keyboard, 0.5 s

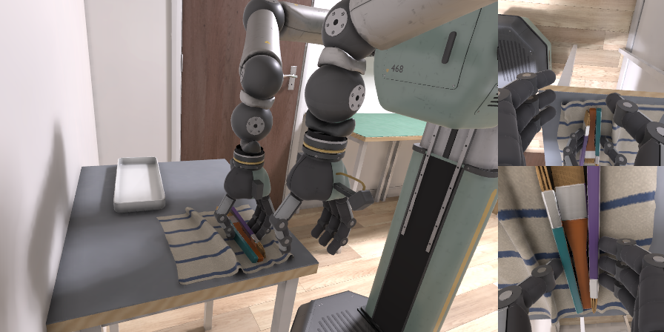R 21 356 547, 2 100 0, 91 -2 41, 37, tips 0 -28 145, 23 27 146, 0 27 146, -23 26 146. L 118 278 410, 0 100 1, -92 0 -38, 55, tips 0 37 145, 23 -36 146, 0 -36 146, -23 -36 146. Base. Camera 380, 3 36 93, 100 -9 0

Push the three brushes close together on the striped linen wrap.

R> d11 f2 w5 x17 thumb 0 2 -1 index 0 -1 0 middle 0 -3 -1 ring 0 -2 0
